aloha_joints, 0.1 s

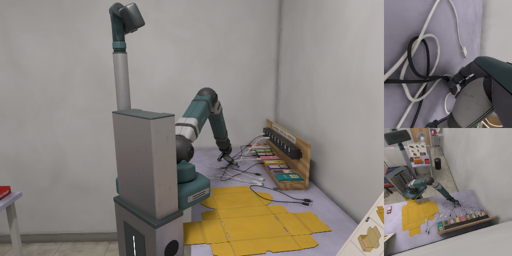R joints -21 53 93 -13 -60, 701 218 18, 55 -35 -76, 42 90 -11, 48, tips 15 3 124, 15 89 126, 7 43 74. Torso joints 590. Base. Camera -574 -739 580, 68 71 -20, 72 -70 -3
[-0.360, 0.919, 1.618, -0.225, -1.051, 0.50, 0.015, 0.003, 0.124, 0.015, 0.089, 0.126, 0.007, 0.043, 0.074, 0.590, 0.000, 0.000, 0.000]

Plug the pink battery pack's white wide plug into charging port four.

[-0.359, 0.938, 1.577, -0.201, -1.053, 0.51, 0.016, 0.003, 0.124, 0.015, 0.092, 0.125, 0.007, 0.044, 0.074, 0.590, 0.000, 0.000, 0.000]
